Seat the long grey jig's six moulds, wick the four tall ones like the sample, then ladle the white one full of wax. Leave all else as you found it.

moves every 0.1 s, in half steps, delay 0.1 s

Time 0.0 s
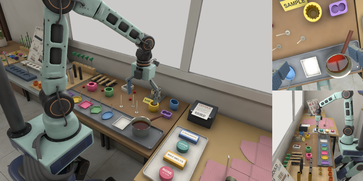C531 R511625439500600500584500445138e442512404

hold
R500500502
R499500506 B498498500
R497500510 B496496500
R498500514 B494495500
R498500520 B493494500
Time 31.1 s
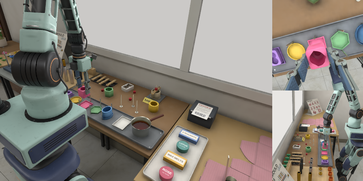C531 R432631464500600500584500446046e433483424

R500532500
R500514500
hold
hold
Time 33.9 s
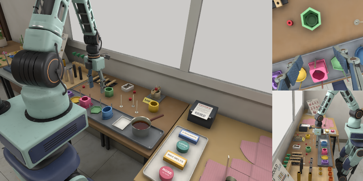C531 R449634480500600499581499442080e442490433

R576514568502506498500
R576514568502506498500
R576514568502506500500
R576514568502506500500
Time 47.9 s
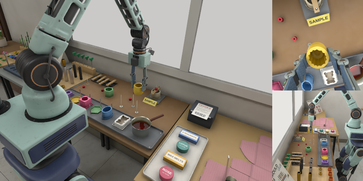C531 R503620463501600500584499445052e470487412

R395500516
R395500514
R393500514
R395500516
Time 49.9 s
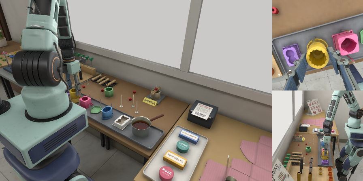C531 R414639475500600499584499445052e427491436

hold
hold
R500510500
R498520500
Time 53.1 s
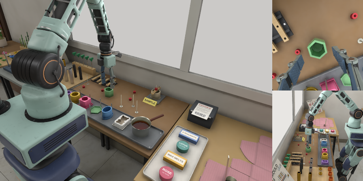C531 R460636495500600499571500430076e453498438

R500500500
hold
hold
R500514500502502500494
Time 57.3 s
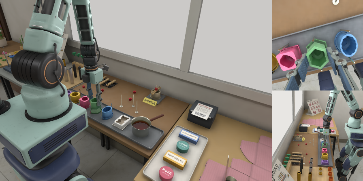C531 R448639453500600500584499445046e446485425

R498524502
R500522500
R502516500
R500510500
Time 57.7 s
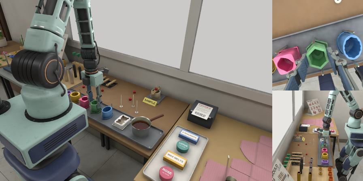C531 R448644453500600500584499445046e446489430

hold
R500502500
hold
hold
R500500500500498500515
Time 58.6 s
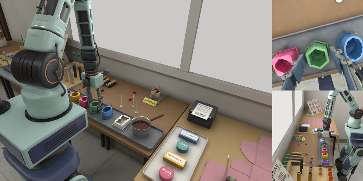C531 R448645453500600500584500446061e446490431

R500486500
R500472500
R506452501
R514438502500500500470
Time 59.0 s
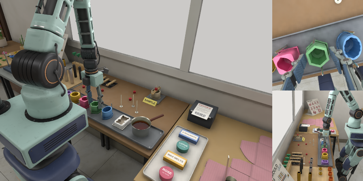C531 R448642453501600500584500446061e446487428

R535444508e530472442
R560458517e541486457
R583476523e546500477
R594486525
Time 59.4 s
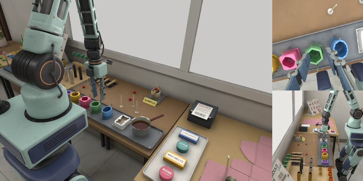C531 R456631455501600500584499446036e451481417

R596494527
R598500527
R598502527500502500500
R598500527
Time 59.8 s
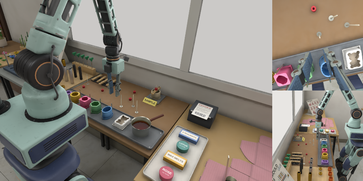C531 R476629461500600500584500446031e462484416

R583500523
R569500518
R550500512
R531500508
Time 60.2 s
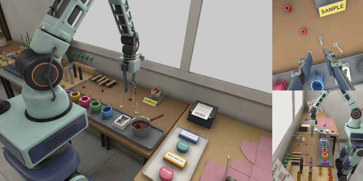C531 R495629466499600500584500445031e472490416

R513498505
hold
R500500500
hold
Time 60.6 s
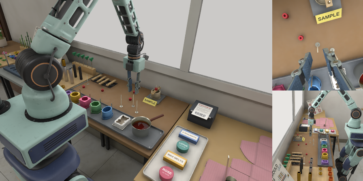C531 R499629468500600500584500445031e474491416

R500502500500500500494
R500512500
R502524502
R502536502
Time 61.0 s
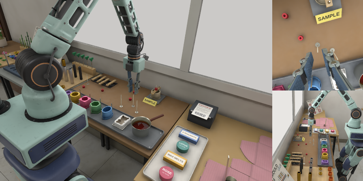C531 R499630468500600500584500445025e474492417

R500538500
R498530500
R500518500
hold
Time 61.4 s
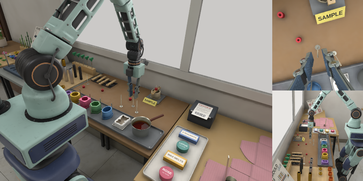C531 R499637468500600500584500445025e477496421

hold
R500500500500500500475
R500500500
hold
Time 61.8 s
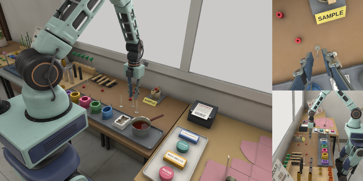C531 R499638468500600500584500445025e477496421

hold
hold
hold
hold
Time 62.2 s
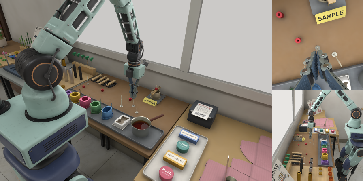C531 R499638468500600500584500445001e477496421

hold
R500486500
R498468498
R489446491
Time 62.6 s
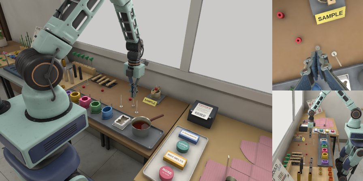C531 R500636468500600500584500445001e477496421

R478430484
R463432474
R447446462
R434462451
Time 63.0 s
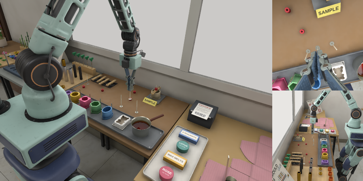C531 R493622463500600500584500445001e469486413

R423476443
R416488437
R418496439
R425510444
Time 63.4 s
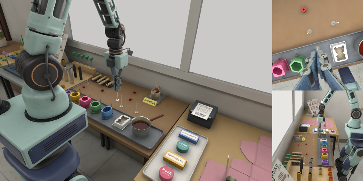C531 R477617450501600500584500445001e457477403

R440520455
R465524474
R484522488
R496514496
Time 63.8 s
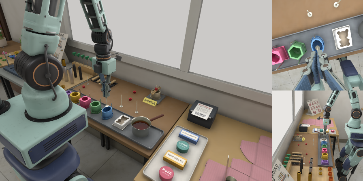C531 R466621442500600500584500446001e451474400

hold
hold
hold
R502512500
R502526500
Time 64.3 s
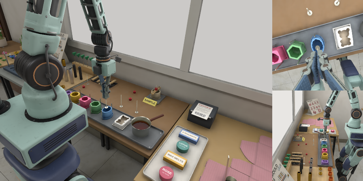C531 R466622442500600500584500445001e452475402

R500538502
R500542500
R500538500
R500528500
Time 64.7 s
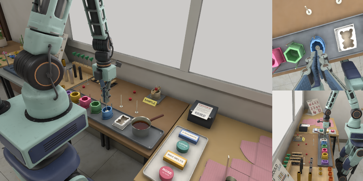C531 R466630442500600500584500445001e456479409

R500520500
R500512500
hold
hold
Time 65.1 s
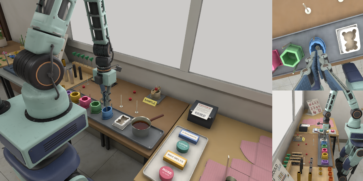C531 R466635442500600500584500445001e458482414

R500500500
hold
R500500500500500500518
hold
hold
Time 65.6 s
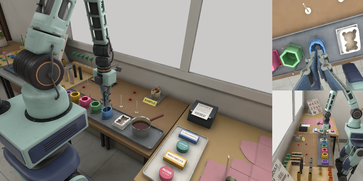C531 R466635442500600500584500445007e458482414

hold
R500498500
R500488500
R500472500
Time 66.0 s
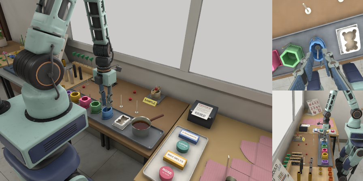C531 R466635442500600500584500445024e457481414

R504454502
R515444504500500500507
R537452510
R560470517
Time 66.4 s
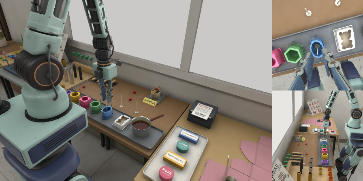C531 R467626442500600500584500445024e454477405

R579492523e544514499
R592506528e558526511
R596516527e561532519
R594520525e557536520
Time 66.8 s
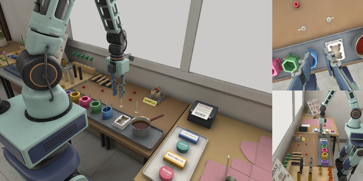C531 R483622447500600500584500445031e462479403

R583520523500500498500e550534518
R569520518
R546516515
R525514507
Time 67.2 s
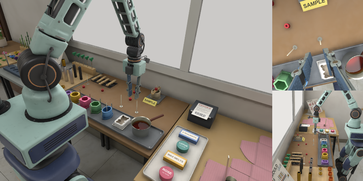C531 R502627453500600499584500445031e475488408

R510506503
hold
R500500500
hold
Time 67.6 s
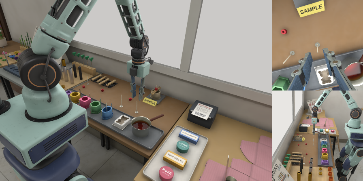C531 R505629454500600500584500445031e476488408

R500502500500500500495
R500512500
R500524502
R500534502
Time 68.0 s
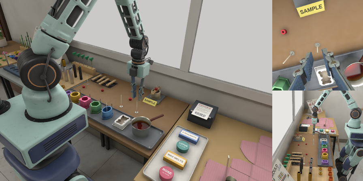C531 R505630453500600500584500445026e477489409

R500536500
R500530500
R500520500
hold
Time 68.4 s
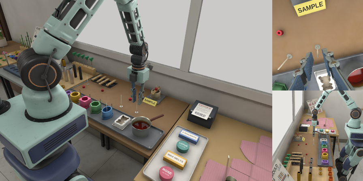C531 R505637454500600500584500445026e480493413

hold
R500500500500500500474
hold
hold
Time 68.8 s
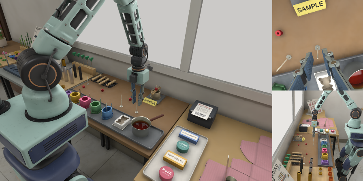C531 R505638454500600500584500445024e480493413

hold
hold
hold
hold
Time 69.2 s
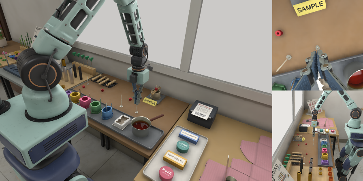C531 R505638454500600500584500445001e480494413

hold
R500484500
R498466500
R488442499
R476428499
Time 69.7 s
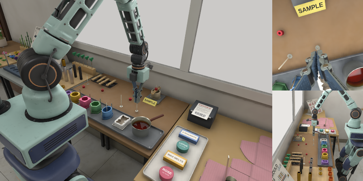C531 R504633454500600500584500445001e476489410

R456432499
R434446502
R414464502
R399482500
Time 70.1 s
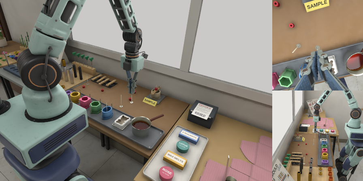C531 R495620454501600500584499445001e467482405

R393494498
R391498501
R391500501
R393504500
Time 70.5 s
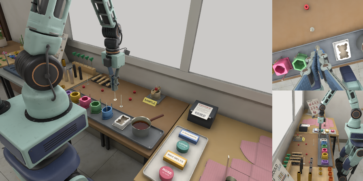C531 R472618453501600500584499445001e455477404

R401512499
R422518501
R450522500
R476520501
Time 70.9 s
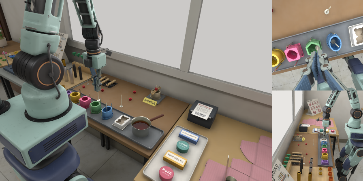C531 R450620453501600499584499446001e446476407

R494512499
R498504500
hold
hold
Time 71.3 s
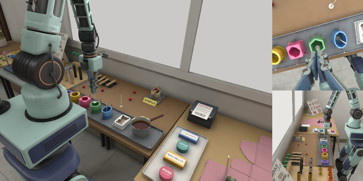C531 R448623453500600499584500445001e447476409

R502512502
R502526502
R500538502
R500542500
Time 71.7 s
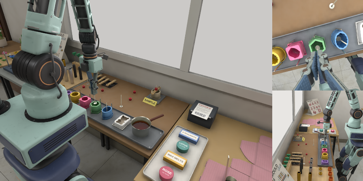C531 R448625453500600499584500446001e448478412

R500538500
R500528500
R500518500
R500512500
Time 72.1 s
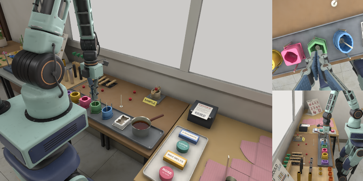C531 R448633453500600499584500445001e449482419

hold
hold
hold
R500500500500500500518
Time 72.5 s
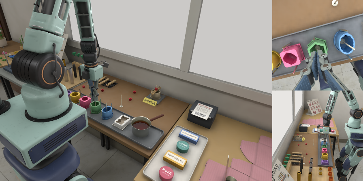C531 R448635453500600499584500445001e449483421

hold
hold
hold
hold
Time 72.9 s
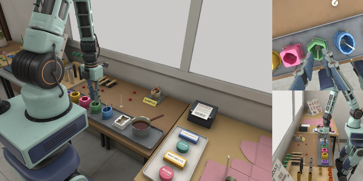C531 R448635453500600499584500445024e449483421

hold
R500494500
R500482500
R502466500
R504450502
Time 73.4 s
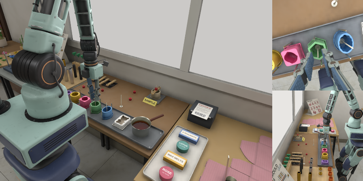C531 R448631453500600499584500445024e449481417

R519448506500500500507
R538460514
R561480523e533502486
R578502529
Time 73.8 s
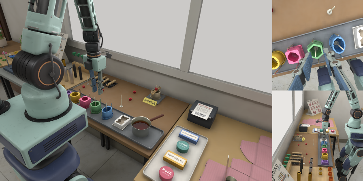C531 R454622456500600500584500445031e449477410

R584516530
R586522532
R578522529
R567520524
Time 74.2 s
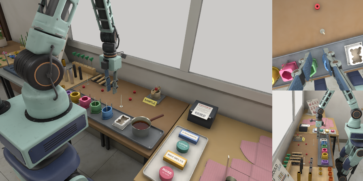C531 R472626462500600499584500445031e460482413

R550514518
R532508512
R517504506
hold
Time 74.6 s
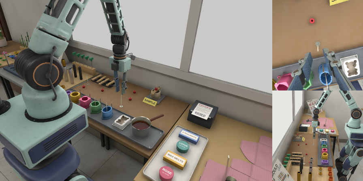C531 R482629466500600499584500445031e467487417

hold
hold
hold
R500512500500500500495
